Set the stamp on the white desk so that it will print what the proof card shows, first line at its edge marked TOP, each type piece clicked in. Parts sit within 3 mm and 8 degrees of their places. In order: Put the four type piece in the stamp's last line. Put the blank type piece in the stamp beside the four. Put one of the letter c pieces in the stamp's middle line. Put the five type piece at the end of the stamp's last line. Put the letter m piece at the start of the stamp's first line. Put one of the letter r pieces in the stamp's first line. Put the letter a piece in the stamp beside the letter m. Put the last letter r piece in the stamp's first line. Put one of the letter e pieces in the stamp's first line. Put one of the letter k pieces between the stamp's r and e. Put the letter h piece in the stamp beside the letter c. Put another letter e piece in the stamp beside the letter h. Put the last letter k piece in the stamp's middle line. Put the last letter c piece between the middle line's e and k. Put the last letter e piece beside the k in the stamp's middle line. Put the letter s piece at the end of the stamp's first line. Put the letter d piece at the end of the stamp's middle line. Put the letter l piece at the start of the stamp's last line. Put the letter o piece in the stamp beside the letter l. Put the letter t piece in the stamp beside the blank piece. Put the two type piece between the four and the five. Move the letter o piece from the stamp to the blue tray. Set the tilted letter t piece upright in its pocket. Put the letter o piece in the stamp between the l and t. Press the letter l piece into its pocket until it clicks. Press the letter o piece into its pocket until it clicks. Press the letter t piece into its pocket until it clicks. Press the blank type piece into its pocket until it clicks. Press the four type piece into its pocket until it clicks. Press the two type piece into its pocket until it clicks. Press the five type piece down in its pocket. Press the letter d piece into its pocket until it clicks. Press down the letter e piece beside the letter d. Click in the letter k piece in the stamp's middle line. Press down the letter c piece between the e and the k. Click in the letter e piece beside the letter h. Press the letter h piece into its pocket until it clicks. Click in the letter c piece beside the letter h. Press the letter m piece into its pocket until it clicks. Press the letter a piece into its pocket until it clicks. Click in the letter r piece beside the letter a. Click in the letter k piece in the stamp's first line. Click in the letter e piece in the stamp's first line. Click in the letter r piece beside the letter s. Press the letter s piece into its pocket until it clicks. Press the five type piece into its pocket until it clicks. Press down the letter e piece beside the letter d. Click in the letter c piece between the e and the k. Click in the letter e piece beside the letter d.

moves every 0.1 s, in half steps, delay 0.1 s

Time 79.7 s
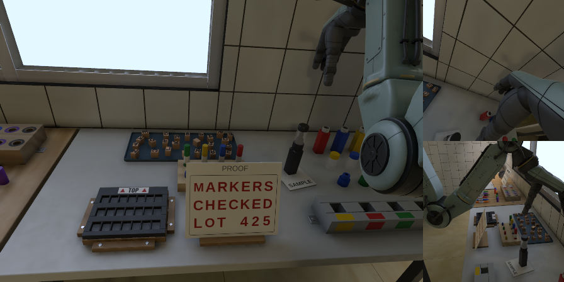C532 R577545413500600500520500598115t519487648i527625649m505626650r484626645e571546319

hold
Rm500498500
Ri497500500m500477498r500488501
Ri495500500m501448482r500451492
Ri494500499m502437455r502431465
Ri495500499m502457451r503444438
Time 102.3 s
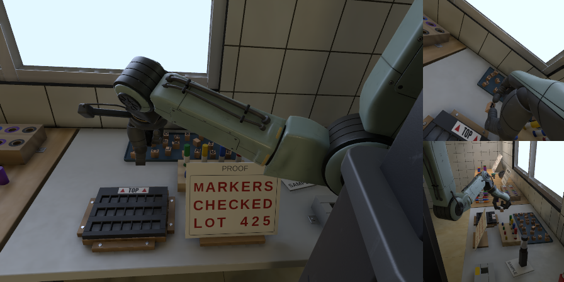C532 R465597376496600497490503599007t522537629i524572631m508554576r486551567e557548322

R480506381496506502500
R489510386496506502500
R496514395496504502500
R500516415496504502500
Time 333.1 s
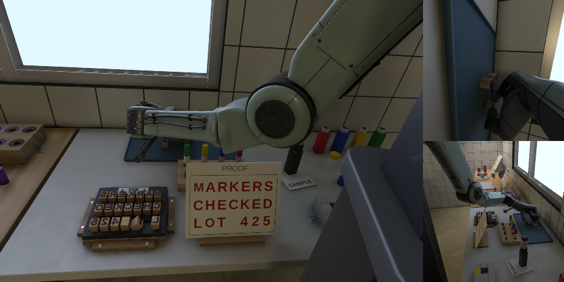C532 R491612430571560537456497590007t523538628i524573631m508554576r487551568e533541340

R500500500t500499500i500501500
hold
Rt500499500i500502500
Rt500496500i499504500m500499504r500499504
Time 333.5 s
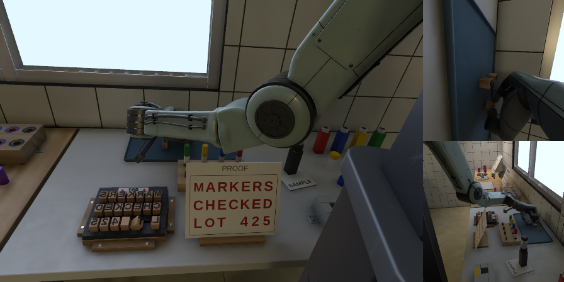C532 R491612430571560537456497590008t523537628i524574630m508554576r487551568e533540340

Rt500497500i499504500m500500507r500499506
R500500500m500500507r500499506
Ri500501500m500500507r500499506
Rm500499506r500499505
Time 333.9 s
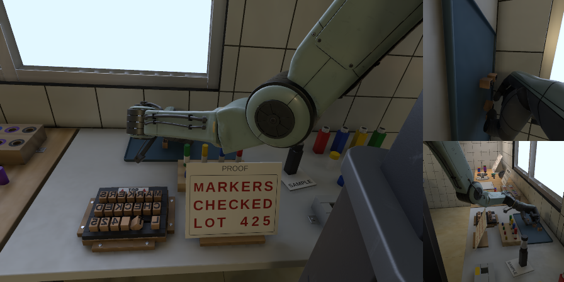C532 R491612430571560537456497590013t522534628i523578631m508553582r487550572e533540340

R500498500m500499505r500499504
R498490499m500500502
R495482496m500500501
R493472496r500500501
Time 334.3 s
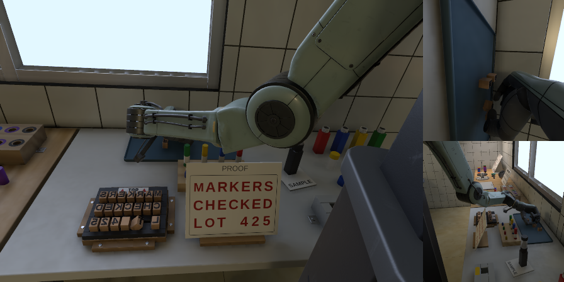C532 R491612430571560537456497590012t523534628i523578631m508552589r487549579e533541340

R493468496
R493470496
R495476496
hold
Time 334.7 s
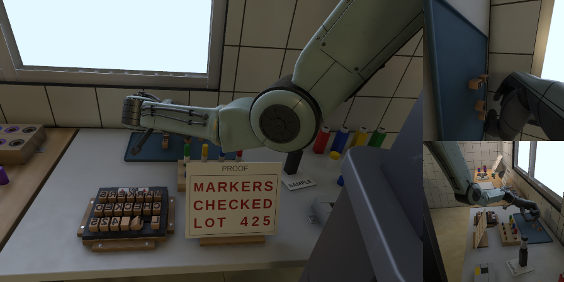C532 R490605429571560537455497589012t522534628i523578631m508552589r487549580e535541338

R500496500
hold
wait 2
R500498500
R500488500e499488502
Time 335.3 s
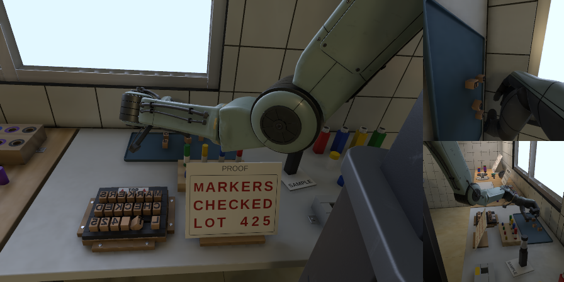C532 R489603429571560537456497590012t522534628i523578631m508552589r487549580e535542338

R500472500e499470502
R500462500e499458502
R500462500e499458502
R500470500e499468502
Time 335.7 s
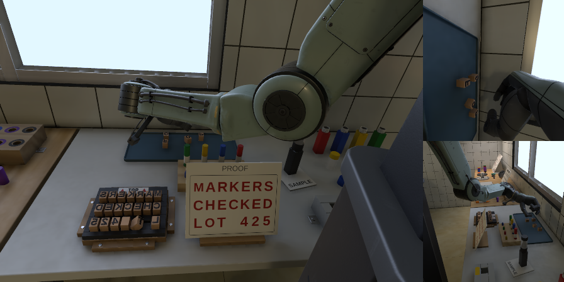C532 R489597429571560537456497590012t523534628i523578631m508552589r487549580e535536338

R500486500
hold
hold
hold
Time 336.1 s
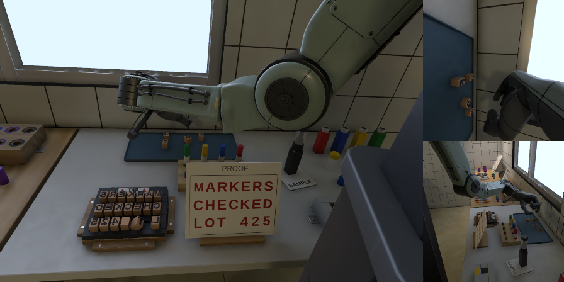C532 R489594429571560537456497590012t523534628i523578631m508552589r487549580e535532338

R497494500500498500500t500501500i500498500
R489488504499492502500t500502500i500498499
R466486508497478503500t500508498i501492497m500500498r500500498
R444486509496462505500t500501500i500499500m500501500r500499500
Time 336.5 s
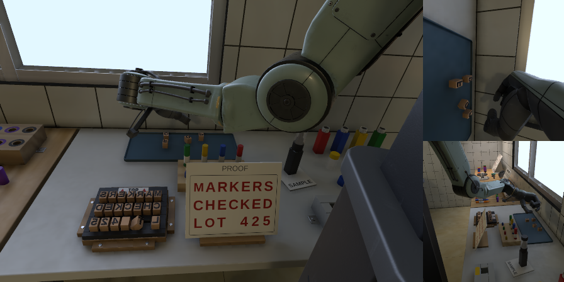C532 R487592430568561540451497587010t523535628i523577630m508552589r487549580e535532338

R422490501493448508500t501504499i501495499m500500499r500500499
R407492490491438508500t500497501i500503501m500500502r500500501
R406494476489436509500i499503501m500500501
R411496464489438509500
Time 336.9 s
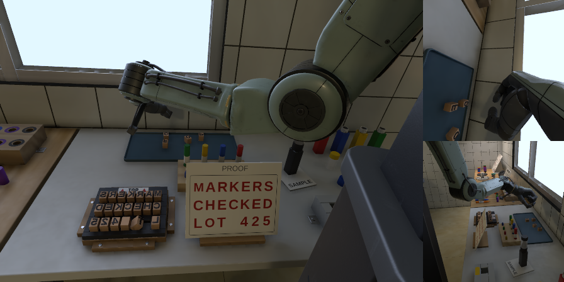C532 R468590430545566560421499561006t523538628i524574630m508552589r487549579e539534335

R424500457489442506500
R436502452490446505500
R447502448492452503500
R455502445492456503500
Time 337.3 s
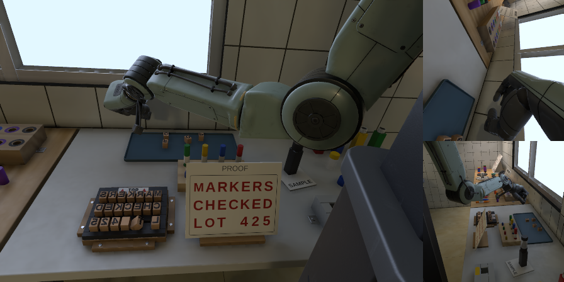C532 R451591420516572568403499523010t523536628i523577631m508552589r487549580e544536333

R461502442490456502500
R468504440490458502500
R473504436490458502500
R479504430490456499500
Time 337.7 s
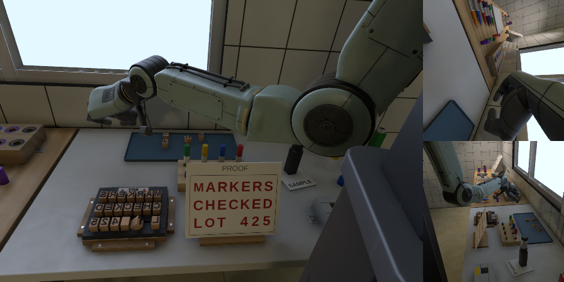C532 R442591407494576565400499492010t523536628i523577631m508552589r487549580e547537331

R482504423490454496500
R490508414490452496500
R501510405490446496500
R512510399488442495500
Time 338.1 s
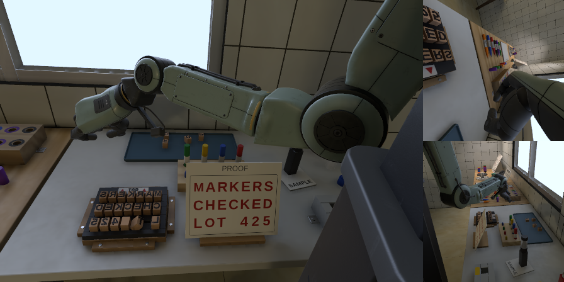C532 R438592392477579556407500462010t523536628i523577631m508552589r487549580e550538329

R523510395487440494500
R536512393488438492500
R550514395491436489500
R565518400492436488500
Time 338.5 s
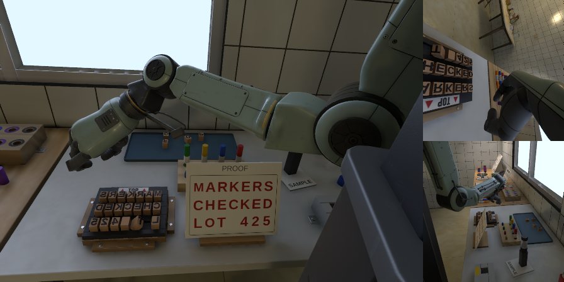C532 R443595366459585534437500422010t523536628i523577631m508552589r487549580e554538327

R575518409492436488500
R583520418492436488500
R584522435493442486500
R579524450495450488500
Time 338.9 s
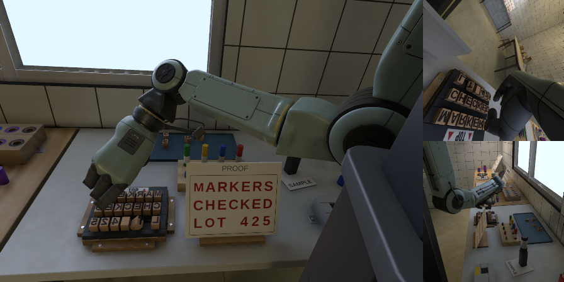C532 R460599346455589510480501402010t523536628i523577631m508552589r487549580e558539324

R559528467498464490500
R537530482498478493500
R518522492498488496500
R505512497
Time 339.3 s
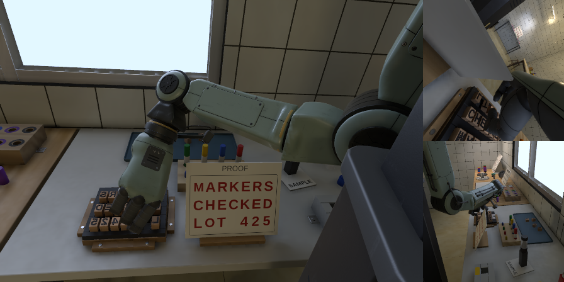C532 R470604339459591499502500400010t523536628i523577631m508552589r487549580e560539323

hold
hold
hold
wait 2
R502504501
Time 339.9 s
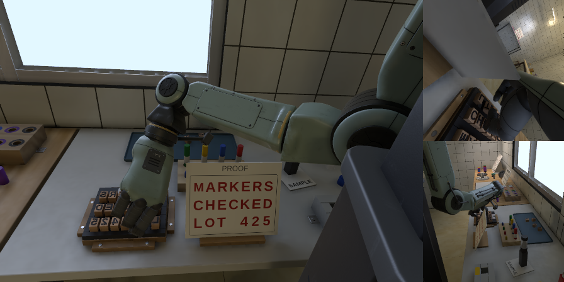C532 R471606339459591498504500400010t523536628i523577631m508552589r487549580e559539323

R502508501501502498500
R502510501
R500510500
R500506500
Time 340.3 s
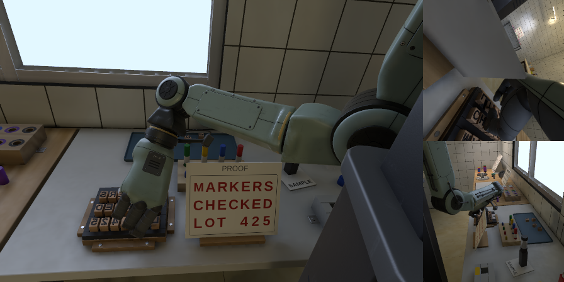C532 R471607339460592499503500400010t523536628i523577631m508552589r487549580e559539323

R500504500
hold
hold
hold
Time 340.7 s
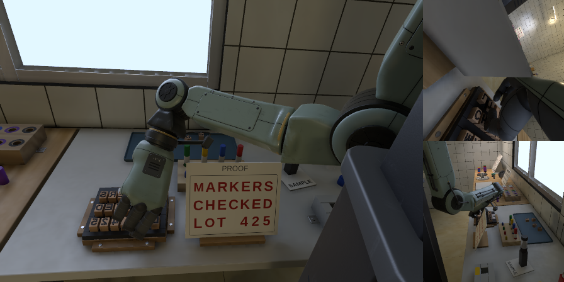C532 R471608339460592499503500400010t522536628i523577631m508552589r487549580e559539324

hold
Rt500502500i501497500
Rt500505500i501495500
hold
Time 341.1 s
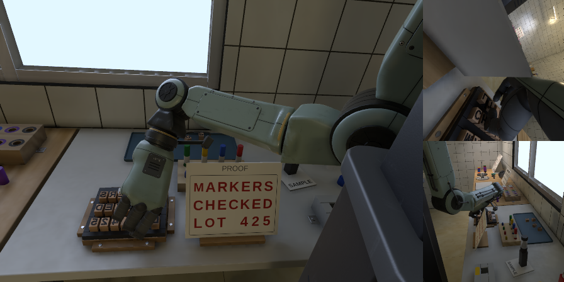C532 R471608339460592499503501400008t523537628i524575631m508552589r487549580e559539324

Rt500498500i499500500
Rt500501499i500497498m500500499r500500499
Rt501504498i501495497m500500496r500500497
Rt501505497i501494497r500500496
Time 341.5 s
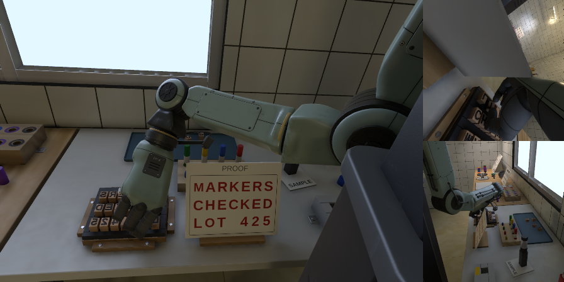C532 R471608339460592499503500400006t522537628i524573630m508552589r487549579e559539324

Rt501505498m500500496r500500496
Rt500506498i501494498m500500496r500500497
Rm500500496r500500497
Rt500507497i501493497m500500496r500500497
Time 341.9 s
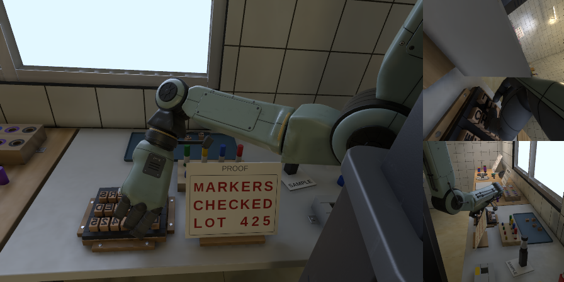C532 R471608339460592499503500400006t522538628i524573630m508553583r487549574e559539324

Rt501507497m500500496r500501497
Ri501492497m500500496r500501497
R500498500r500501497
R500496500t501508497m500501498
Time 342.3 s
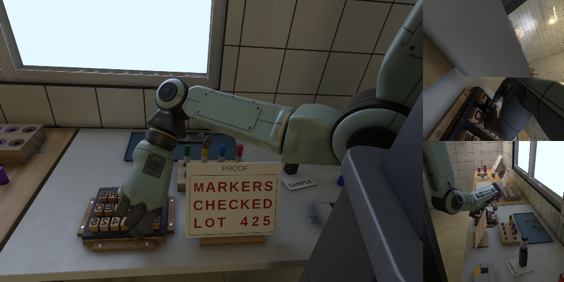C532 R471608339460592499503500400006t522538629i524573631m508553578r487550570e559539324

R500492500r500501498
R500488500501500496500
R497488500501500487500
R494490500501500477500
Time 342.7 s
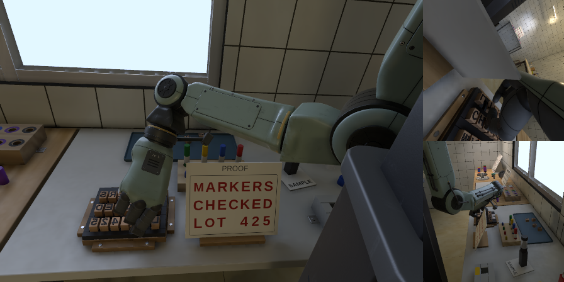C532 R471606339462593500503501400007t523538629i524573631m508554576r487551568e559539323

R493490499502500467500
R490494499504500459500
R489498498506498454500
R489500498504498453500
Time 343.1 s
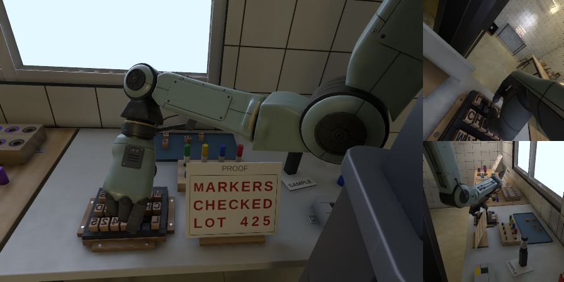C532 R471605339488599502504503400007t523538629i524573631m508554576r487551568e549538328

R489502498504500453500
R490502499504500456500
R492504501505500461500
R493504499504500469500
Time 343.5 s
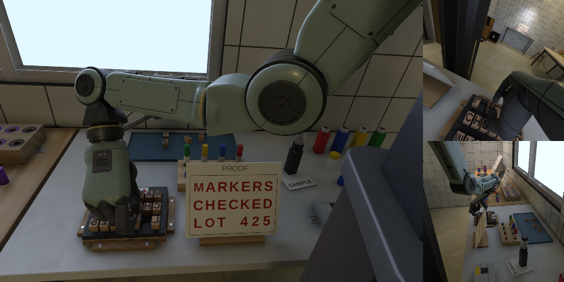C532 R470606339519598505505504400007t522538629i524573631m508554576r487551568e530531334

R496502499503498476500
R498500499503500484500
R498500499502500491500
R500500500500500497500
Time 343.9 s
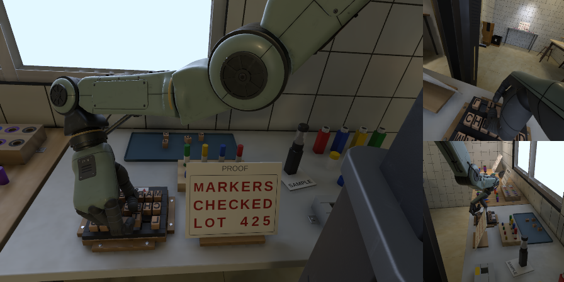C532 R470606339539592508507506400007t522538629i524573631m508554576r487551568e517525337

hold
hold
hold
hold
R498500499503500503500
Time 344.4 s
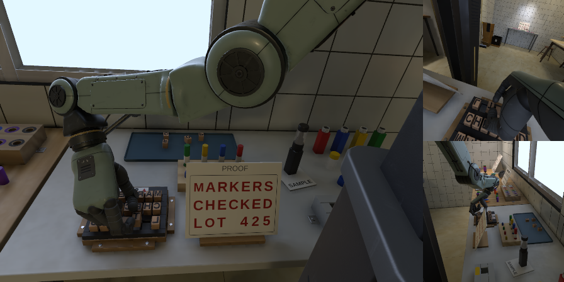C532 R470606339539592508507506400007t522538629i524573631m508554576r487551568e516524337

R497502497506500505500
R498504496
R498506499
R499508502500500503500
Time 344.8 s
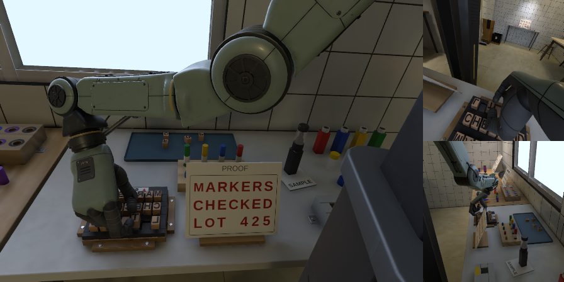C532 R469606339537592510507508401007t522538629i524573631m508554576r487551568e518525336

R499508502
R500508500
R501506498
R500502500
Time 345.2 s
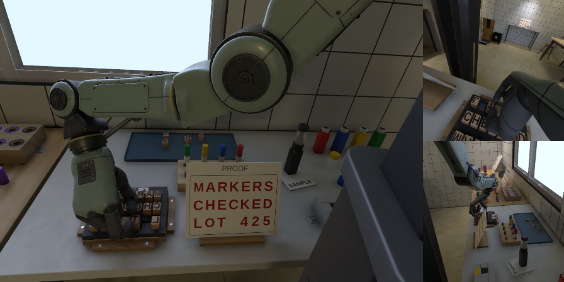C532 R469608339536593510507509401007t523538629i524573631m508554576r487551568e518525336

R500502500
hold
hold
hold
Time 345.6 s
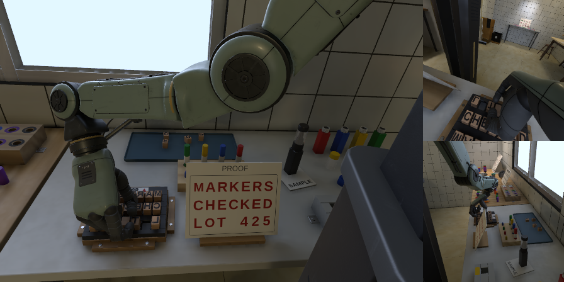C532 R469609339536593510507509401007t522538629i524573631m508554576r487551568e517525336

Rt500504498i501496498
Rt500501500i500499500
Rt500499500i500501500
hold
Rt500498500i500502500
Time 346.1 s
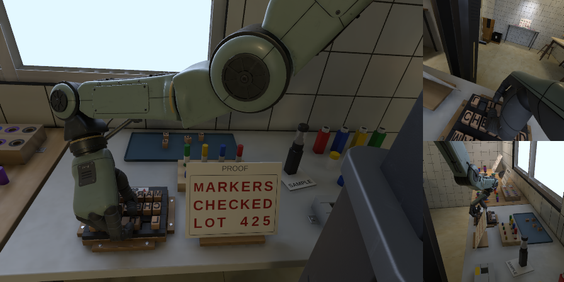C532 R469609339536593510507509401007t522537629i524573631m508554576r487551568e517525336

Rt500498500i499504500m500499503r500499503
Rt500499500m500500507r500499506
Rm500498509r500499506
R500496500t500501500m500500507r500499507
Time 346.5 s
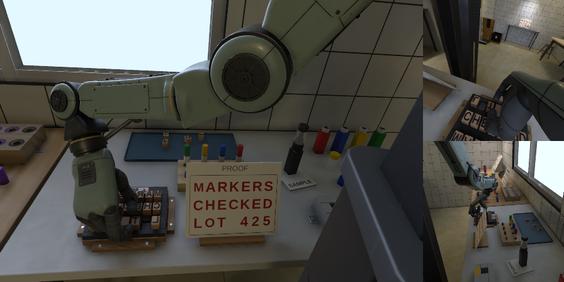C532 R469609339536593510507509401011t522535629i523577631m508553582r487550572e517525336

R500490500m500500505r500499506
R497482500500508500500i500499500m500501504
R490472502500524503500i500499499r500500502
R482472508500542506500
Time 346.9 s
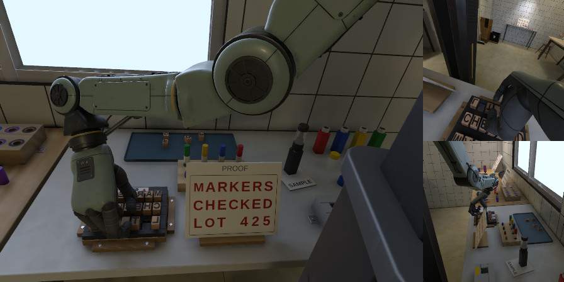C532 R468606339536593509501509400010t522536629i523577631m508553589r487548579e519525336

R471478517499560507500
R464486529499570510500
R460492542501572511500
R461496556504574511500
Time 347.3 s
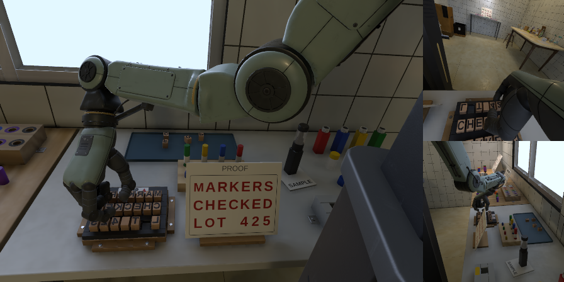C532 R461602343531595493456508410009t522536629i523577630m508553589r487549579e527529338

R465496570506574511500
R471498584506572511500
R478500595508572509500
R488502604509572508500
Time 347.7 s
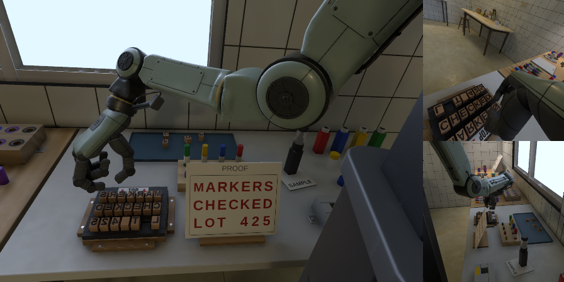C532 R453601359517597483415506448009t522536629i523577630m508553589r487549579e536532340

R501504610512572508500
R514506614513570503500
R527506614513568503500
R537506615513566503500
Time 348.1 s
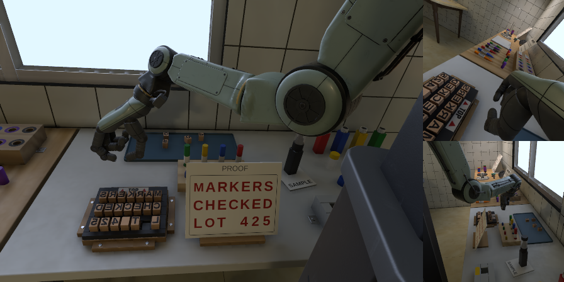C532 R454602383504599484400504499009t522536629i523577630m508553589r487549579e544535339

R549508610513562501500
R561510607513562498500
R572512603511562496500
R581512595511558496500
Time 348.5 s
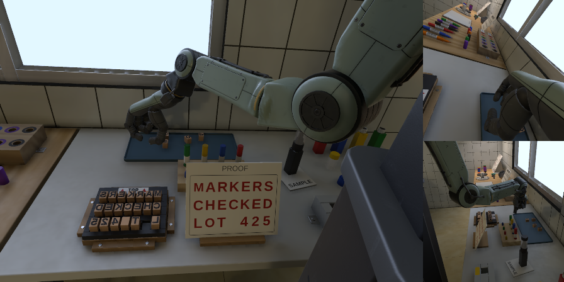C532 R465603407498600491411502546009t522536629i523577630m508553589r487549579e550536338

R589514586511556494500
R590518577511554494500
R586520563508548494500
R569528542505536494500
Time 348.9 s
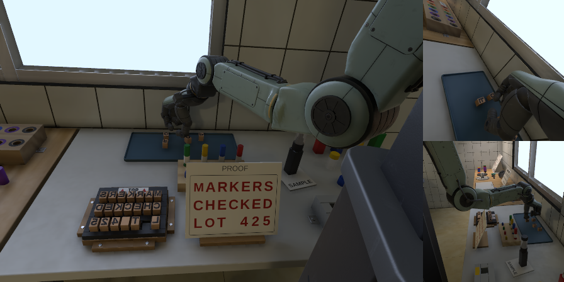C532 R481606424498600497434501575009t522536629i523577630m508553589r487549579e555537336

R541534526505522494500
R519532512504510495500
R506520502
R502510501
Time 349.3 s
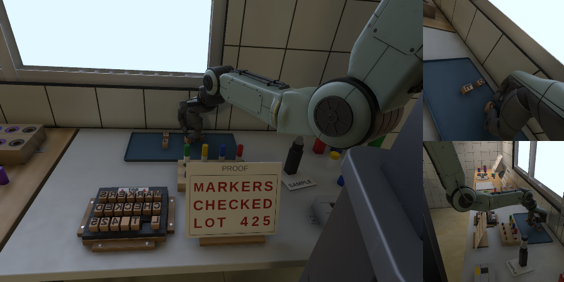C532 R492613431500600500450500587009t522536629i523577630m508553589r487549579e556538336

hold
hold
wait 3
Rt500503500i501497500
Rt500504500i501495500
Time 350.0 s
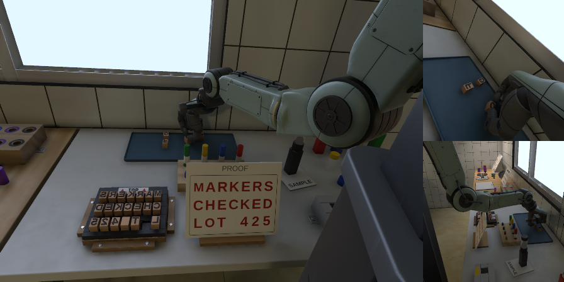C532 R492613431501600500450500586009t522536629i523577630m508553589r487549579e556537336

hold
Rt500498500i499500500
Rt500501498i500497498m500500499r500500499
Rt500502498m500500496r500500497
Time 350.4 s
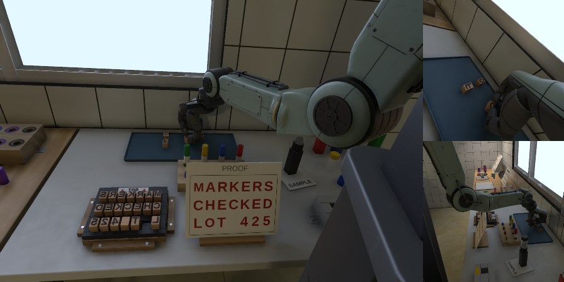C532 R492613431501600500450500586007t522538629i524574631m508553589r487549579e556537336

Rt500503499i500496499r500500496
Rt501504499i501496499m500500496r500500496
Rt501505498i501495498m500500496r500500497
Rt501506498i501494498m500500496r500501497
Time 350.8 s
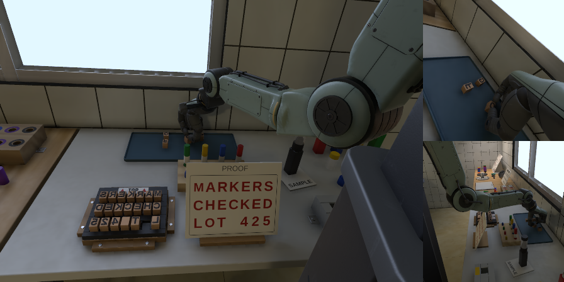C532 R492613431501600500450500586006t522538629i524573631m508553584r487549575e556537336

Ri501494497m500500496r500501497
R500496500t500507497i501493497m500500496r500501497
R501490498
R495474493500502500500t500508497i501492497m500501497r500501497
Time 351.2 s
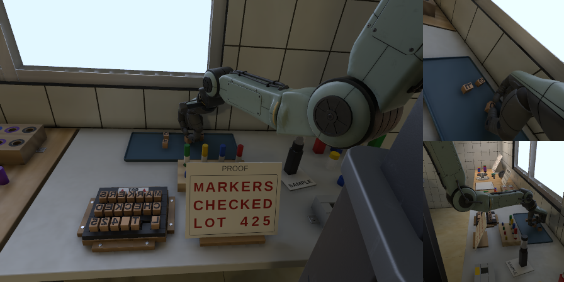C532 R492613431501600500450500586006t522538629i524573631m508553579r487550571e556537336

R486454485
R469446465500506500500
R449458434499512502500t502508497m500500499r500501499
R439474412496514502500
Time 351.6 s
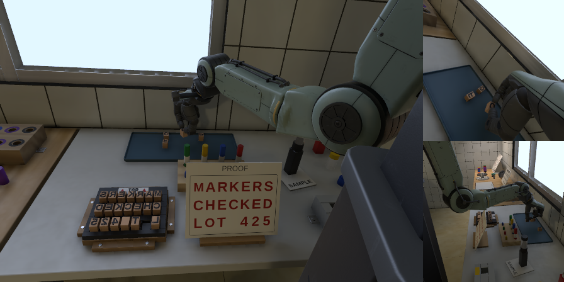C532 R489604427500600500452500588007t522538629i524573631m508554577r487551568e557538333

R440480402496514502500
R447484394497516500500
R456488389496516502500
R466492385496516502500
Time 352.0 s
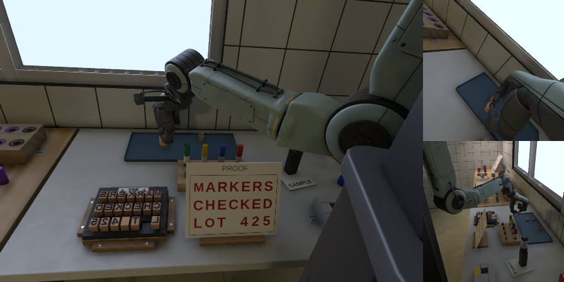C532 R475599402499600499464501593007t523537629i524572631m508554576r487552568e558539325

R473494383496516502500
R483496381496516502500
R494498380493516502500
R505502379493516502500
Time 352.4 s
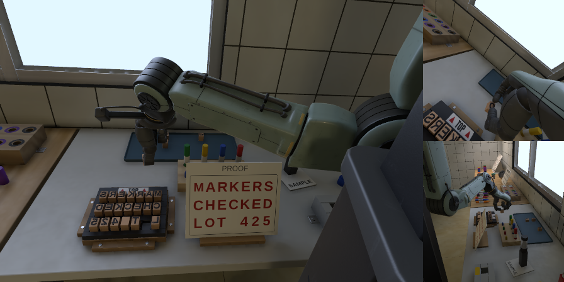C532 R470597380497600498475502597007t523537629i524572631m508554576r487552568e563540320

R514506379496516502500
R521510388496516502500
R528514399494514500500
R526518419494512500500
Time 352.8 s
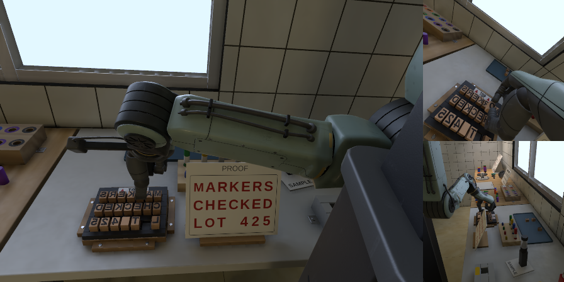C532 R473598351494600496489503599007t523537629i524572631m508554576r487552568e569540318

R521522443494508500500
R512522468496504499500
R505516488
hold
